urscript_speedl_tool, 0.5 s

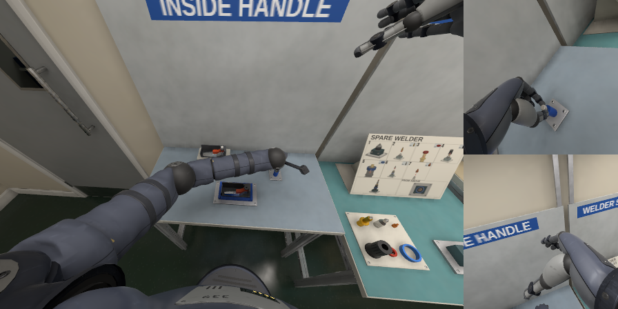R 245 61 332, -51 59 63, 61 -26 75, 96, tips 15 -12 123, 21 106 124, 4 106 125, -13 107 122, -28 104 102. L 214 588 432, 4 100 6, -48 7 -87, 1, tips 15 -35 125, 16 -57 125, 6 -44 73, -10 -40 65, -21 -39 59. Base. Head 7 49. Camera 649, 0 75 66, 100 0 0

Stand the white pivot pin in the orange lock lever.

speedl(in_tool([0.000, 0.000, 0.000, 0.00, 0.00, 0.00]), a=5) # right
rq_move(0) # right
set_thumb([0.000, 0.000, 0.000]) # right
set_index([0.000, 0.000, 0.000]) # right
set_middle([0.000, 0.000, 0.000]) # right
set_ring([0.000, 0.000, 0.000]) # right
set_little([0.000, 0.000, 0.000]) # right
speedl(in_tool([0.000, -0.001, -0.010, 0.00, 0.00, 0.00]), a=5) # left
rq_move(255) # left
set_thumb([0.002, -0.009, -0.003]) # left
set_index([0.001, 0.008, -0.003]) # left
set_middle([0.000, -0.001, -0.009]) # left
set_ring([0.000, 0.001, -0.009]) # left
set_little([0.001, 0.000, -0.007]) # left
set_base([0.000, 0.000, 0.000])
set_head([0.00, 0.00])
